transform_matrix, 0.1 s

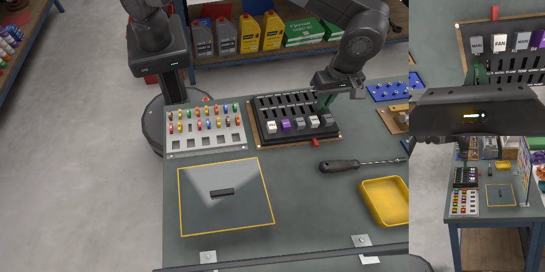R 588 468 52, 0 0 -100, -12 -99 0, 8. Base. Camera 926 81 588, -52 3 -86, 21 97 -9
matrix: 0.993 -0.119 -0.002 0.588 -0.119 -0.993 -0.001 0.468 -0.002 0.001 -1.000 0.052; gripper: 0.008
base: 0.000 0.000 0.000

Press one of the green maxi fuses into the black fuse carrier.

matrix: 0.993 -0.120 -0.002 0.588 -0.120 -0.993 -0.001 0.468 -0.002 0.001 -1.000 0.051; gripper: 0.000
